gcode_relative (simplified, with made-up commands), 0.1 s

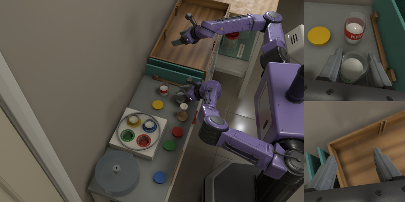R 487 -489 186, 63 -37 -68, -50 -86 0, 70. L 462 -239 59, 70 -35 -62, -45 -89 0, 47. Camera 490 764 1395, 6 -57 -82, -100 -10 -1

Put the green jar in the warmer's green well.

T2 G91 G1 X1.0 Y0.0 Z7.0 A0.0 B0.0 C0.0 S36.6
